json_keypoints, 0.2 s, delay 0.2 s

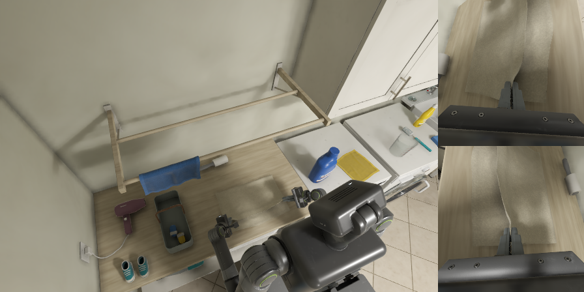R 400 -174 51, 45 55 -70, 84 0 54, 2. L 405 182 50, 44 -56 -71, -85 0 -53, 2. Camera -26 418 1360, 57 -23 -79, -37 -93 0
{"right": {"points": [346.0, -240.4, 135.2, 390.7, -174.5, 44.8, 409.1, -174.4, 56.6]}, "left": {"points": [352.0, 249.1, 134.6, 395.5, 182.5, 44.1, 414.0, 182.4, 55.7]}}

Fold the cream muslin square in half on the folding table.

{"right": {"points": [306.0, -253.8, 100.7, 356.5, -175.9, 24.0, 371.9, -175.9, 36.8]}, "left": {"points": [317.7, 265.0, 99.9, 367.5, 186.7, 23.1, 383.0, 186.8, 35.8]}}
